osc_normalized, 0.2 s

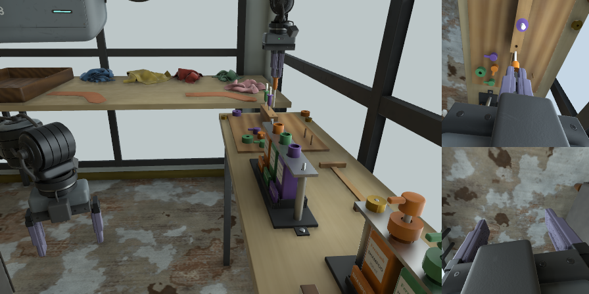R 391 24 750, 0 0 -100, 0 -100 0, 94. L 85 660 999, 0 0 -100, 29 96 0, 7. Base. Camera 938 128 1163, -85 34 -40, 37 93 1

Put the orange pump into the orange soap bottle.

[0.000, 0.000, 0.000, 0.000, 0.000, 0.000, -1.00, 0.191, -0.105, 0.123, 0.000, 0.000, 0.000, 1.00, 0.000, 0.000, 0.000]
